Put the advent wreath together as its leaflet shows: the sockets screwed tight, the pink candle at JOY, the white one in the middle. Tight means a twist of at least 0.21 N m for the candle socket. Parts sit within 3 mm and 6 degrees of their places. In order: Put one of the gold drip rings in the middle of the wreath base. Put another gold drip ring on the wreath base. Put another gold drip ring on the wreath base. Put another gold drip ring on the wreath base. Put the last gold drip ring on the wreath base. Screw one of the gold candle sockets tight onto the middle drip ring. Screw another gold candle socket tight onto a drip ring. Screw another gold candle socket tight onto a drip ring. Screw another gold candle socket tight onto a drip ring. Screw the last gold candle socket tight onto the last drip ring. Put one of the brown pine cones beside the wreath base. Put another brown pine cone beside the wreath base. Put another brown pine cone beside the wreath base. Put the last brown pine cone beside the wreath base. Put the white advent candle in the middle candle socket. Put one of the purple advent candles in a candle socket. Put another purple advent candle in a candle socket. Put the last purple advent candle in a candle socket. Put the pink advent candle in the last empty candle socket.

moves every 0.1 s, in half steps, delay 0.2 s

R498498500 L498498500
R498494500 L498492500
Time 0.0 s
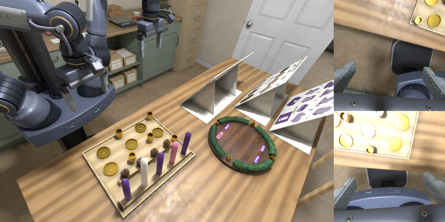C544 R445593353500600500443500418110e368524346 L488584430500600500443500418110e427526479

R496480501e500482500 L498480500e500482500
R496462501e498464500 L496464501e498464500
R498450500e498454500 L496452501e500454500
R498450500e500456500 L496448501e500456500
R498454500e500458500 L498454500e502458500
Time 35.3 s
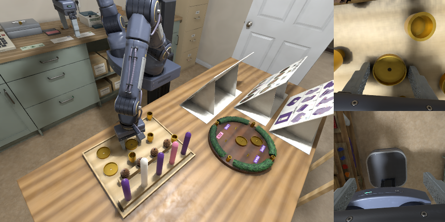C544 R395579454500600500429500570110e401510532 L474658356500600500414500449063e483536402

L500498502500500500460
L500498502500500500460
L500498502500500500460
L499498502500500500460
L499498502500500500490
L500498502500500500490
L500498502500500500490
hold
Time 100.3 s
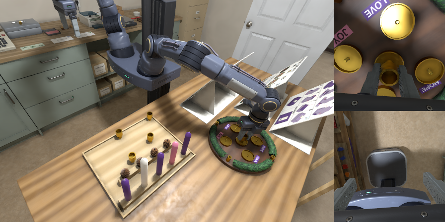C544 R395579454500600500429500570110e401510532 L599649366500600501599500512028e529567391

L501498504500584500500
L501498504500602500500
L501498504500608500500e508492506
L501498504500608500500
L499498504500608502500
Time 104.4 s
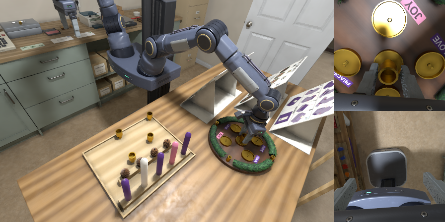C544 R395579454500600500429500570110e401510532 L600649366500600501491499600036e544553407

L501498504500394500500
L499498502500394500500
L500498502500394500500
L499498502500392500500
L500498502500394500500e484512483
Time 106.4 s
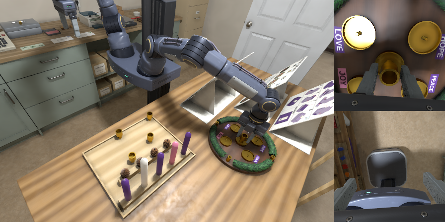C544 R395579454500600500429500570110e401510532 L599649366500600501579500439036e531563393

L499498502498400500500
L501498504500438498500
L501498504500474498500
hold
hold
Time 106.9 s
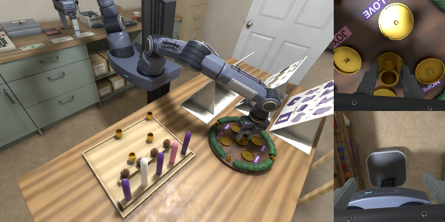C544 R395579454500600500429500570110e401510532 L600649366500600501599500512036e529566391

L500498502500502500486
hold
hold
L499498502
hold
hold
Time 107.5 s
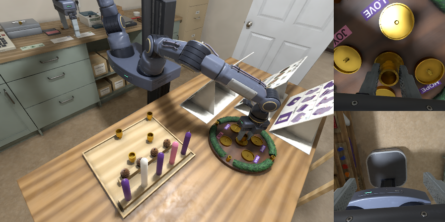C544 R395579454500600500429500570110e401510532 L599649366500600501599500512029e529567391

L500498502500506500493
L500498502500544500504
L500498502500586500500e505494505
L500498502500606500500
L500498502500610500500
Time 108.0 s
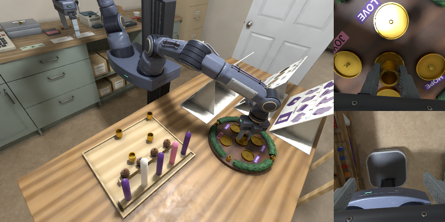C544 R395579454500600500429500570110e401510532 L599649366500600501600500491028e530566391

L500498502500608500500
L499498502500606500500e508488508
L499498504500608500500
L499498504500608502500
L499496504500612502500e511492510
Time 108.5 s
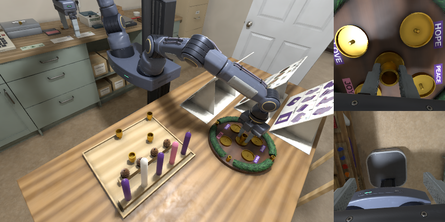C544 R395579454500600500429500570110e401510532 L600649366500600500546500411028e532563394

L499496504500608502500
L499496504500610502500
L499496504500610502500
L499496506500610502500
L499496506500608502500
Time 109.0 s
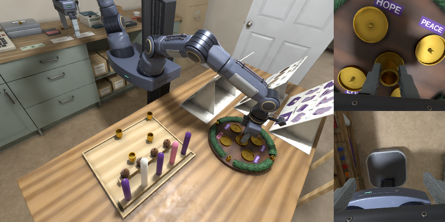C544 R395579454500600500429500570110e401510532 L600649365500600500449500414028e534559397

L499496506500608500500
L499496506500610500500e510494508
L499496506500612500500
L499496506502608500500
L501496506502608500500
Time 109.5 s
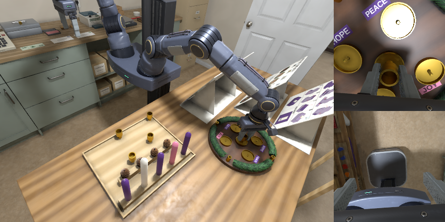C544 R395579454500600500429500570110e401510532 L599649365500600500400500497028e537556400

L501496506500610500500
L501496506500608500500
L501496506500606500500
L501496506500588500500
L503496505500564500500
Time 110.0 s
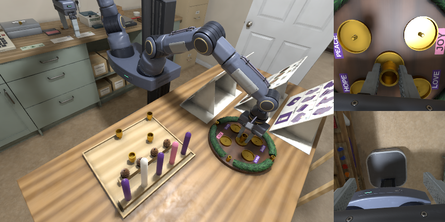C544 R395579454500600500429500570110e401510532 L599649365500600500443500582028e541554404

L501496506500538500500
hold
hold
L499496504
L499496504500502500500
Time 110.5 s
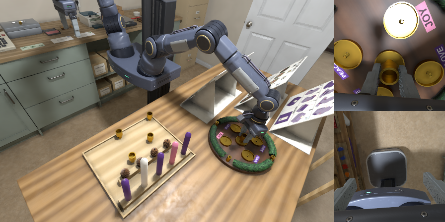C544 R395579454500600500429500570110e401510532 L600649366500600500480500598028e543553406

L499496504500514500500
L499496504500524500500
L499496504500520500500
hold
hold
L497496503500502500511
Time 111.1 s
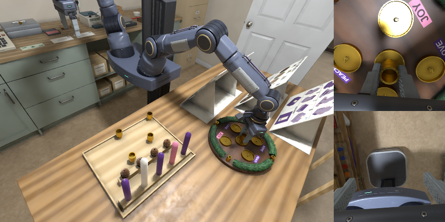C544 R395579454500600500429500570110e401510532 L600649366500600500491500600028e544553406

hold
hold
hold
L499498502
hold
hold
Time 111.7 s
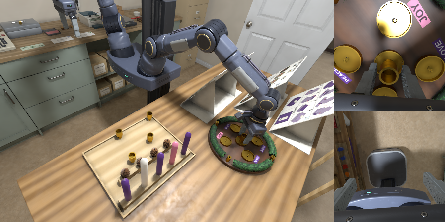C544 R395579454500600500429500570110e401510532 L599649366500600500492500600039e543553406

hold
L500478502
L499456502498496500500
L486430503498478500500
L470420503500456500500
L438438500500448500500e446446504
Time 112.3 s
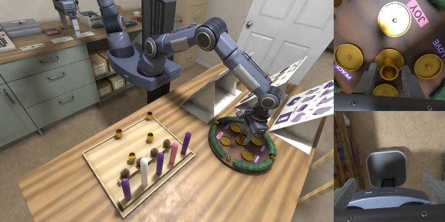C544 R395579454500600500429500570110e401510532 L600645366500600500491500600039e543551407

L412468500500448502500
L395490500500450502500
L394498502500452500500
L396502502500454500500
L393504500500456502500
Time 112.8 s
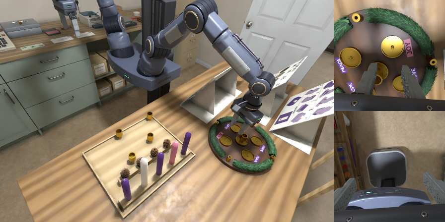C544 R395579454500600500429500570110e401510532 L582633365500600499450500587039e529536410

L397504499500456502500
L393504500500454502500
L394504502500454502500
L396504502500456502500
L396504502502456500500
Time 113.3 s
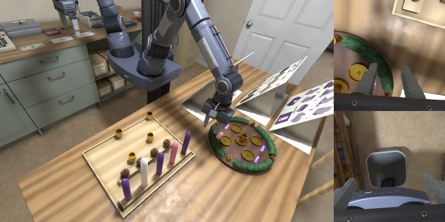C544 R395579454500600500429500570110e401510532 L554634365500600499419500559039e516527414

L395504500500454500500
L395504500500454502500
L393504500500454502500
L395504500500456500500e447494502
L396504502500456500500e443496501
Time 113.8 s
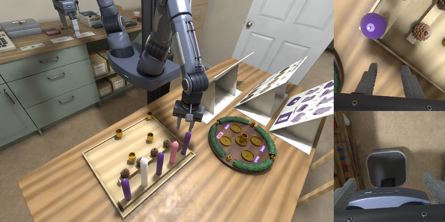C544 R395579454500600500429500570110e401510532 L526636364500600500402500521039e505523417

L398504501500456502500
L402506500500456502500
L431520502500462500500
L462530503500470500500
L486522503500482502500
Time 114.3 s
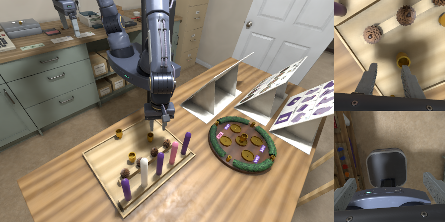C544 R395579454500600500429500570110e401510532 L498638363500600500402500480039e491522417

hold
L500500502498500500500
L500498502
hold
hold
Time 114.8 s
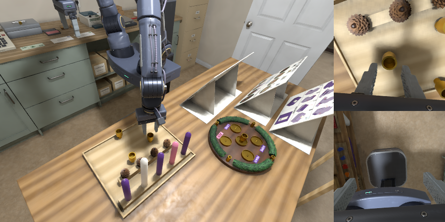C544 R395579454500600500429500570110e401510532 L493642363500600500406500466039e486524414

L502522500
L502546500502500500500
L502552500
L502542501
L501522504
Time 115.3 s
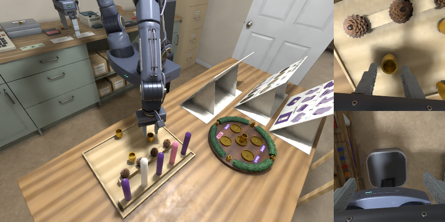C544 R395579454500600500429500570110e401510532 L493647363500600500406500467039e485527411

hold
L499498502
hold
L500498502500500500461
L500498502
hold
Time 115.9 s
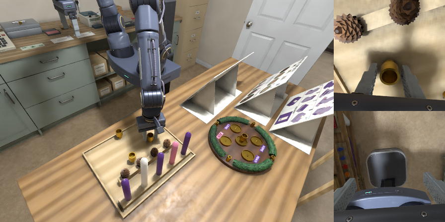C544 R395579454500600500429500570110e401510532 L493653363500600500406500467039e485530407

hold
hold
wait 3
L500486502
L500470502498498500500
L500436502498484500500
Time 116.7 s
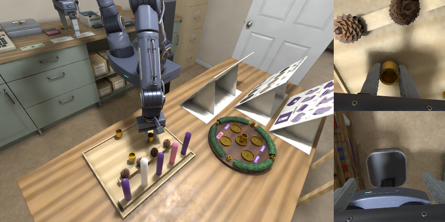C544 R395579454500600500429500570110e401510532 L494653363500600501406500467028e485530407

L500406502500468500500
L499390504500462500500
L501388504500460500500
L500388502502460500500
L500388502502458500500e513470555
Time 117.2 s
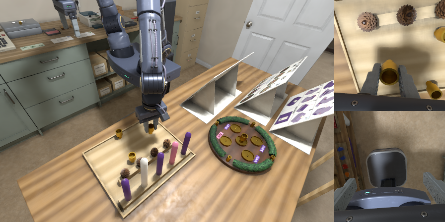C544 R395579454500600500429500570110e401510532 L493635363500600500414500450028e486521419

L500388502500458500500e514474552
L500388502500460500500e521478546
L500388502500460500500
L500390502502460500500
L502390500502458500500
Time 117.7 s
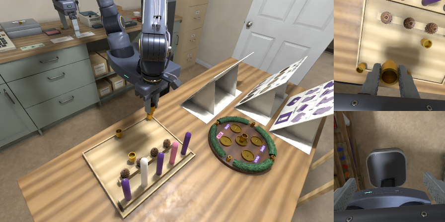C544 R395579454500600500429500570110e401510532 L494608363500600500436499423028e492513434

L507392494500456500500
L522400480500450500500
L538418462500444500500
L558454439500444498500
L570492428500450498500
